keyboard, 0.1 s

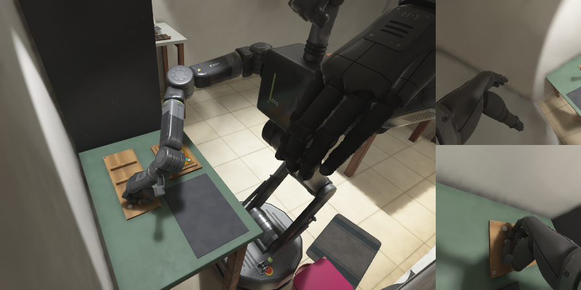R -222 749 554, -3 100 0, -100 -3 -2, 9, tips 17 30 106, 18 65 108, 6 43 74, -10 40 66, -22 39 60. L 133 178 229, 0 100 0, 85 0 52, 96, tips 15 12 123, 21 -106 124, 4 -106 125, -13 -107 122, -28 -104 102. Base. Camera 756, 4 65 76, 100 -6 0

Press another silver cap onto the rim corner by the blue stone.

R> x5 thumb 0 2 0 index 1 -2 0
